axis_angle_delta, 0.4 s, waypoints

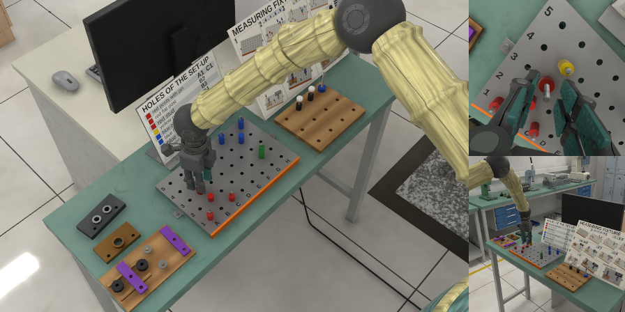R 829 -64 74, 0 0 -100, 49 -87 0, 31. Camera 136 357 1212, 48 -38 -79, -64 -77 -3

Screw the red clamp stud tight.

position: 0.0 0.0 -3.0; rotation: -0.26 -0.49 -0.83 0.1
